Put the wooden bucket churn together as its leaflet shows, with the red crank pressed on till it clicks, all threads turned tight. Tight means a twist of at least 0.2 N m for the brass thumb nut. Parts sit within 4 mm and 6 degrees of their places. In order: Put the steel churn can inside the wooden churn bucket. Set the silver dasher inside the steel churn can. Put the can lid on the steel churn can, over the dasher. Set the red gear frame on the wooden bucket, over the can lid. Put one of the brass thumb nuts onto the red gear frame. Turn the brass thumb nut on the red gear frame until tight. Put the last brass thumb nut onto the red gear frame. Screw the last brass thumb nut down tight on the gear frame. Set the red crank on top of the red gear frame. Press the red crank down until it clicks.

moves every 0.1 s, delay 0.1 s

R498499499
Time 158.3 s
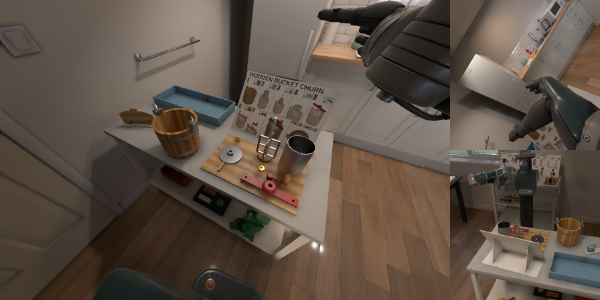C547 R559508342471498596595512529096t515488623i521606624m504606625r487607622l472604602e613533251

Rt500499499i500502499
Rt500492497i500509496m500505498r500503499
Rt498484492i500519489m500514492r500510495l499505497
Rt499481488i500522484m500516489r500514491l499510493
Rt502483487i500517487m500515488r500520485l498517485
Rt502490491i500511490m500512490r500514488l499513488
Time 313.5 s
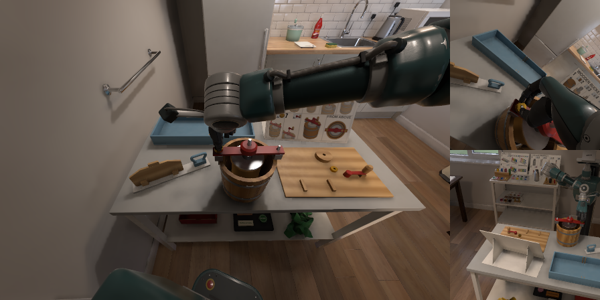C547 R494579330500600500498500600009t511536622i523558623m506562624r490540559l479540554e571506279

Rt507519492i499494498m500490496l500501498
Rt507517494i499495499m500492497
Rt506515495i499496499r499501499l500501499
R499500499500500500500i499497499m499493497l500501499
Rr500501499
Rr500502499
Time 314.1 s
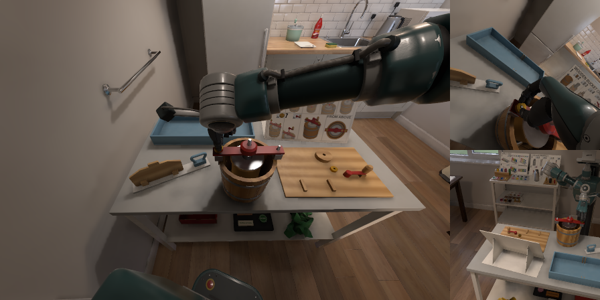C547 R494578330500600501499499600009t511535622i524558624m506562624r490541557l478542552e570506279

hold
R499500499500500500500
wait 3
Rt506514495
Rt505505498i499503500m500499499r500499502l500499501
Rt504491501i501512501m500509501r500498506l501499503
Rt504482502i501518502m500514501r500499506l501498505
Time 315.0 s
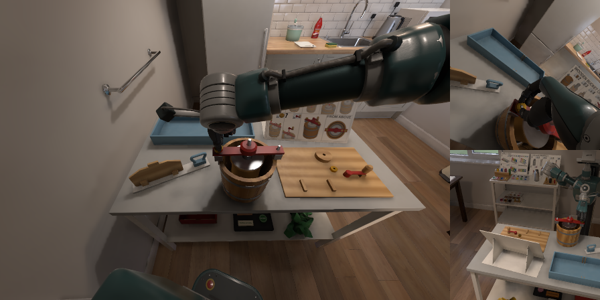C547 R494578330499600501499499600010t511535622i523559623m506563624r490542557l478541552e570506279

Rt503479502i501518501m500514501r500499504l500499504
Rt501483501i500509500r500500502
Rt500494500r500500502l500500502
Rt499500500r500500502
Rt500502500r500500502
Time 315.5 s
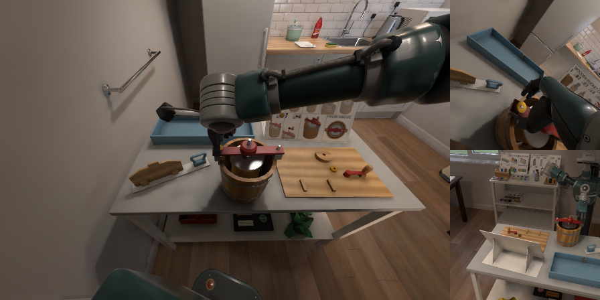C547 R494578330499600501499499600048t515515624i524577625m506577625r490541564l478540557e570506279

Rr500500502l500500502
hold
Rr500499501
Rr500499501l501499501
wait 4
R500502500500494499500i500501500
R501504500499487499500t500505500i499498500m500498500r500500499l500500499
R502504500499483500500t500501500i500499500m500499500r499500500l500501500
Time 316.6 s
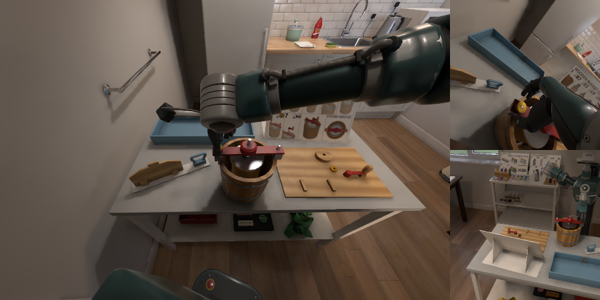C547 R494579330500600500493500600046t515516624i524578625m506577625r490540566l479539560e573508279

R501502500500484501500t500505500i500498501m500498500r500500499l500500499
R499500499501490501500t500499500i500500501m500500501r500500501l500500501
R498499499500496500500
hold
hold
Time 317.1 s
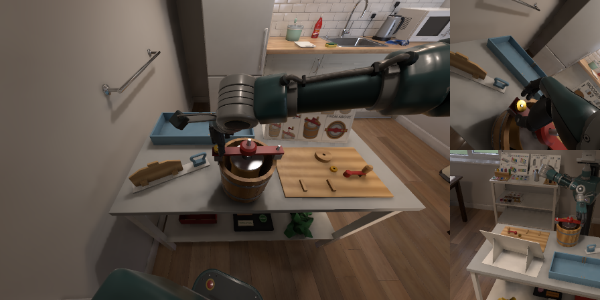C547 R495580330500600500474500597043t515518624i524576626m506576626r490540566l479539560e577511278

Rt500499500
Rl500500499
Rr500500499
hold
Rt500503500i500496499m500496499
Rt500508500i500491499m500491499
R499498499t500512500i500487500m500488500
Rt500511500i500489500m500488500
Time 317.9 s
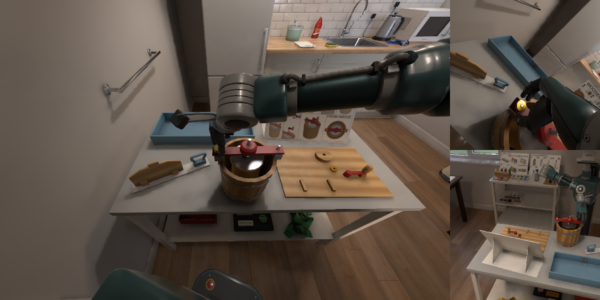C547 R495580330500600500474500597029t515524624i524568625m506568625r490540566l478539559e577511278

Rt500509500i500496500m500495500
Rt500499500m501500500
Rt501514495i499491497m500494497r500500499l501500499
Rt503529489i498484495m499487494r500500497l501500497
Rt505539482i497478492m499482491
R498500500r500500497
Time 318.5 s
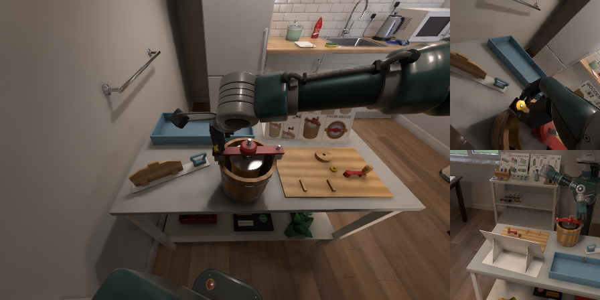C547 R495579330500600500474500597017t515530624i524564625m505561624r490540564l479539557e577510278

Rm500484492r500500497l501501498
Rt504529485i497485494l501501498
Rt503525489i497488496m499487494r500500497l501501498
Rt502519492i497491497m499490496r500500497l500500498
R498503499500501500500t502514495i498494498m499493497l500500498
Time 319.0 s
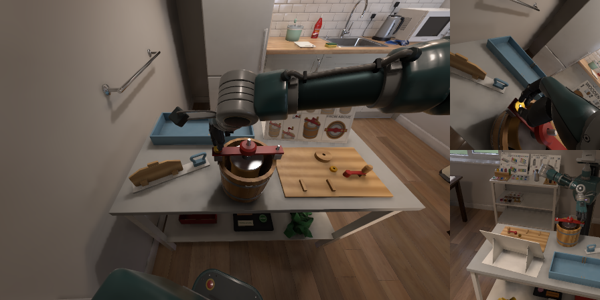C547 R495578330500600500475500597008t515535623i524558624m506559624r490540560l479540554e577510278

R499503499500507499500t502509497i499496499m500496498r500501497l500500498
R499503499500514499500t502505498i499498499m500497498l500501498e487491501
R499503499500517499500t502503499i499499500m500498499
R500503498499517499500t503502499i499500500r500501499
R500503498499511500500t504506498i499498499m500496498r499502499l500501500
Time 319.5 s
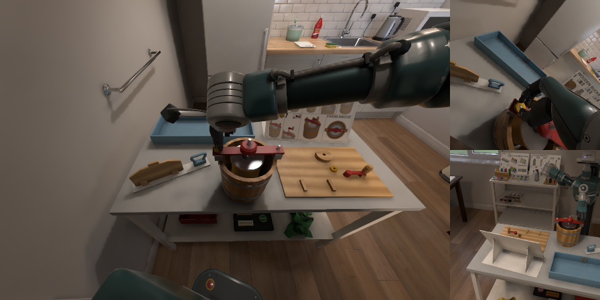C547 R495578330500600501494499600009t512535622i523558624m506560624r490541557l479541551e573507279

Rt505512496i499495498m500493497
Rt505516495i499493498m500492496l500501500
Rt506519493i499491497m500490495
R499500499500500500500t506520493i498491497
hold
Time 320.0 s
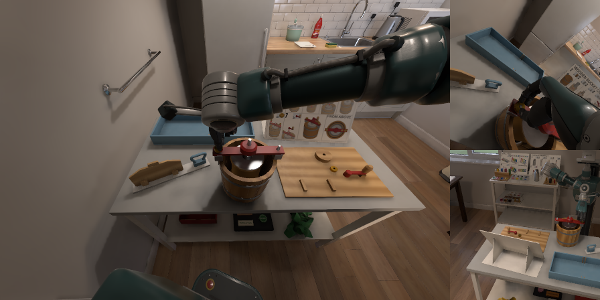C547 R495578330499600500500500600009t512535623i524558624m506560624r490542556l478542551e571506279

Rt505520492
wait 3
R499500499
hold
hold
Rt505515494i498494497m500493496r500500501
Rt503501499i500505500m500503499r500499504l501498503
Rt503486501i501516501m500514500r501497505l501499505
Rt503481502i501518502m500517501r500499505l500499505
Rt501481502i500517501l500499503
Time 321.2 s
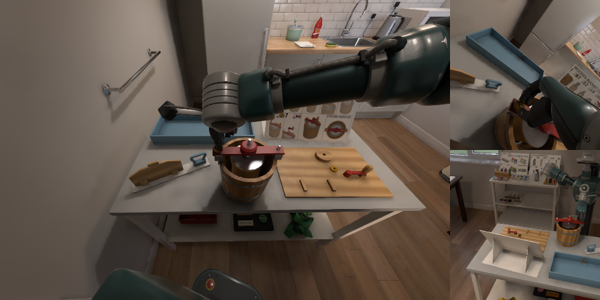C547 R495578330499600500500500600023t515530623i524567625m506568624r490540560l479541555e571506279

Rt500491501i499507500r500500502l500500502
Rr500500502l500500502
Ri500499500r500500502l500500502
Rr500500502
Rr500500502
Rl501499501
hold
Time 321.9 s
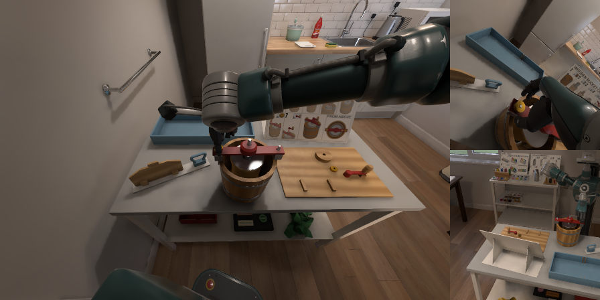C547 R495578330499600500500500600046t515516625i524577625m506578625r490540565l478540559e571506279

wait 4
R498503500500493499500t500503500i500499500m500499500
R498505500500486499500t500508499i500497500m500497500r500500499l500500498
R498505500500483500500t500501500i500499500m500499500r500500501l500499500
R498502499500484500500l500500501
R498500499500490500500r500500501l500500501
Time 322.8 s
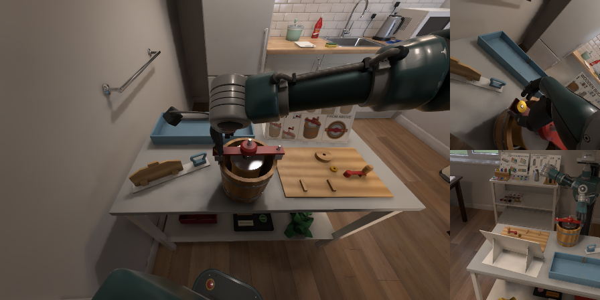C547 R495580330500600500480500598040t515520624i524575625m506576625r490540566l479539559e576511279

R498500499500496500500t500498500
hold
hold
hold
Rt500506500i500495500m500495500
Rt500512500i500489500m500489500
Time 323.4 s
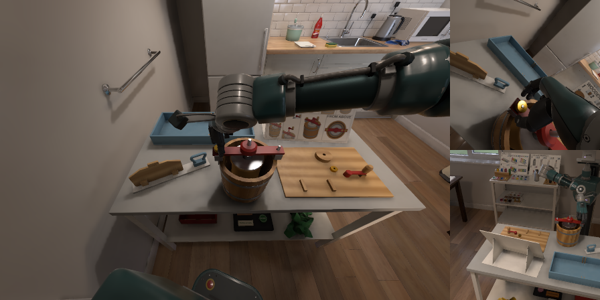C547 R495580330500600500474500597042t515518624i524575625m506576625r490540566l479539560e577511279

Rt500512500i500488500m500488500
Rt500511500i500489500m500489500
Rt501508498i499498499m500498499r500500499l500500499
Rt502522492i498493497m500494496r500500497l501500497
Rt504535484i498486494m500488493
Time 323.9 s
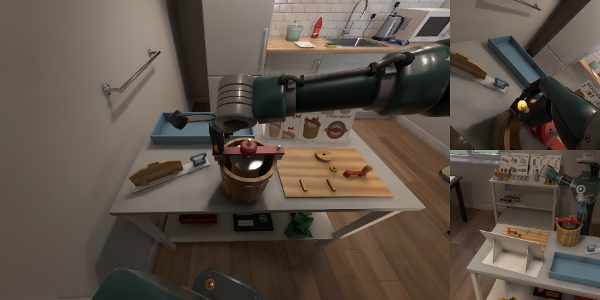C547 R495580330500600500474500597021t515528624i523564625m506564624r490540565l479539559e577511279

Rt505536483i498484494m499487493r500500497
R499499501500504500500t505538482i497480493m499483493r500500497l501500497
R499499501500511500500
R499499501501516500500t506537482r500500497e485489501
R500499501501518499500r500500497l500500498
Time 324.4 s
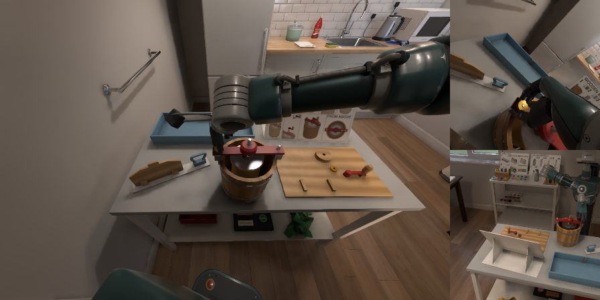C547 R494580330500600500487500599018t511530624i523563625m505563624r490540561l479539555e574509279

R500499501500519499500t509536484i498483494m500485493l500500498
R500499501500519500500t510533486i498484494m500486494r500501497
R500499500500514500500t510531487i498485494m500488494l500501498
R500499500500507499500t511529488i498487495m500488495
Rt512527490i498488496m500490496r499501499
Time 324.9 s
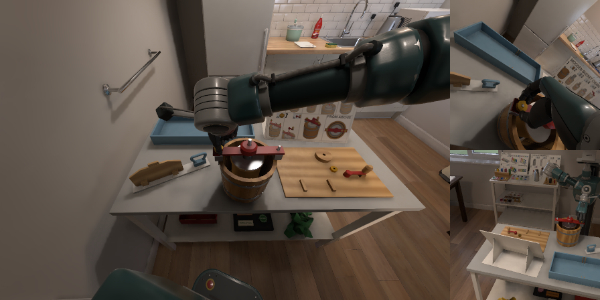C547 R495580330500600500513500599017t509530623i524562625m506562624r490541557l479540552e567506280

Rt512526490l500501499
Rt512526491r500501499
R499499500500505500500t512525491i497489496m499491496r500501499l500501500
R499499500500512500500t512524491r500501499l500501500
R498499500501518500500i497488496m499492497r500501499
R498499500501520500500t513525491e478493502
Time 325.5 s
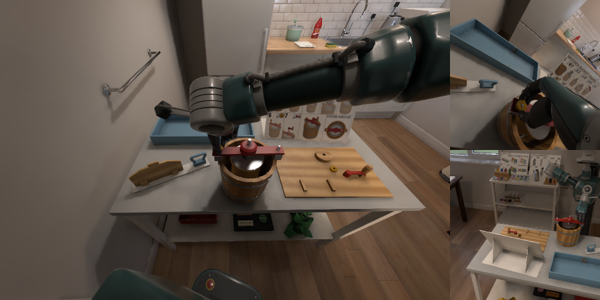C547 R495580330500600500520501598017t511530624i525563625m506562624r490542556l478541551e565505281

R498499501500515499500t513527490i497486495m500491497
R499499501500508499500t511528489m500490496
Rm500489495
Ri496486495
hold
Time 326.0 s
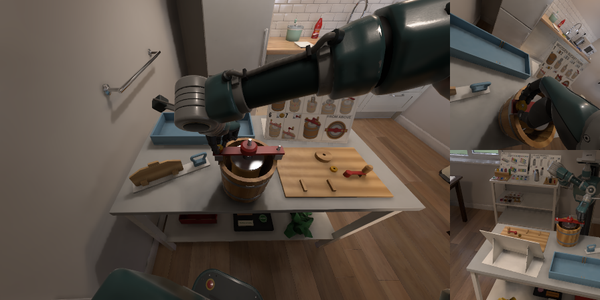C547 R495580330500600500539500592018t513529624i525563625m506563624r490543556l478542551e559503282

R499500500500504500500
R499500500500508500500t512529488
R498499501500511500500
R498499501500513500500
R497500501501510500500e492505505
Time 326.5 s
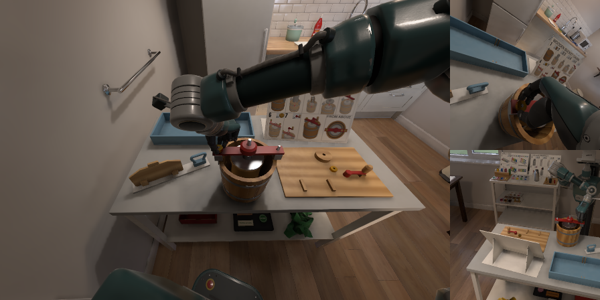C547 R495580330500600500550500587018t513529624i523563625m506561624r490543556l478542551e555503283

hold
R497499501500502500500
hold
hold
R498500500500500500500
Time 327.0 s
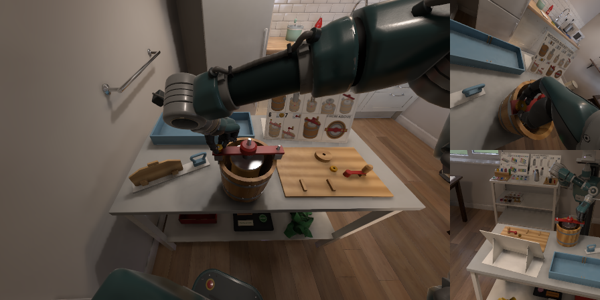C547 R495580330500600500555500583018t512530624i523563625m506561624r490543556l478542551e555504283

hold
Rt514529488i498484494m500492496
R498500500
Rt509518495i498490497m500495498
R497499501t501503500i499498500m500499500e501505503
Rt500499500i499501500m500501500e501507505
R497500501t500499500i500502500m500501500
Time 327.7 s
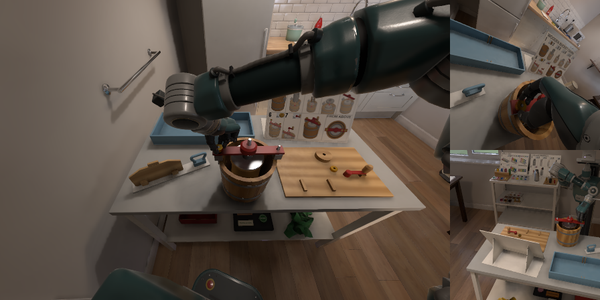C547 R495580330500600500555500584019t512529624i524564625m506561624r490543556l478542551e555505284

Rt501499500i500503500m500502500
Rt502499500i500503500m500503500
Rt503493499i500507500m500509500r500499502l500499502
Rt504488500i500511500m500516501r500499504l500499503
R499500499500501500500i500509500m500512501r500497505l501497504
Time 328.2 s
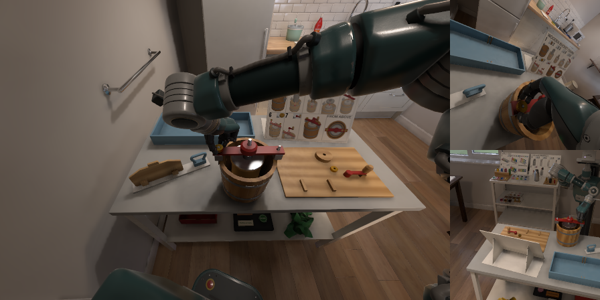C547 R495580330500600500555500583031t513523624i524570625m506569624r490542557l478541552e556506284

Rt502495501m500506501r500499506l501499505
hold
Rt500501500r500500504l500500503
hold
R499499499r500500502l500500502e503505503
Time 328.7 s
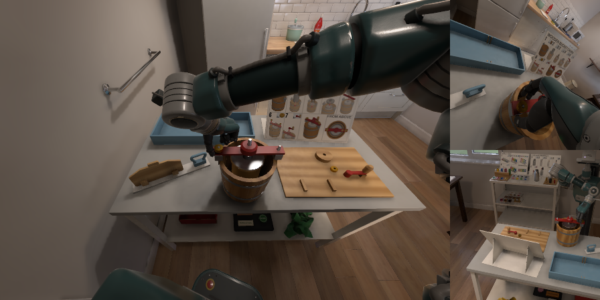C547 R495580330500600500556500583047t515516625i524577625m506578625r490540564l479539558e555506284

Re504507504
hold
R500494499501500500500
R499481499502500500500
R501467499505501499500
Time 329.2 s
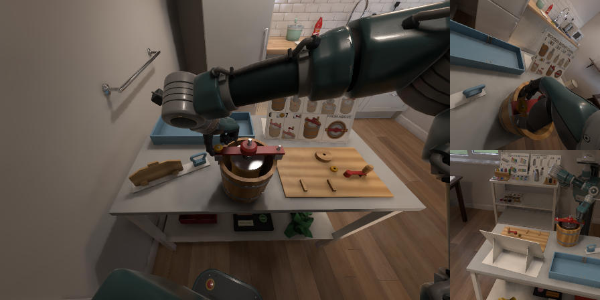C547 R495578330500600500556500583046t515516624i524577625m506578625r490541566l478540559e557506284

R507456499510502498500
R515453499515503498500
R529460500517503498500e522479472
R540473501518503499500e530486472
R549489503518504499500e536495476
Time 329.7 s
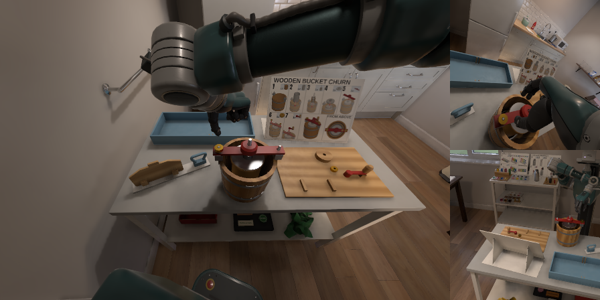C547 R504556331503597524559479578046t515516624i524577625m506578625r490541566l478540559e566495271

R552502504517504499500e537502481
R552510504517503499500e537508484
R551513503517503499500e535513486
R550515503517503499500e534516487
R550515504514503500500e535519485
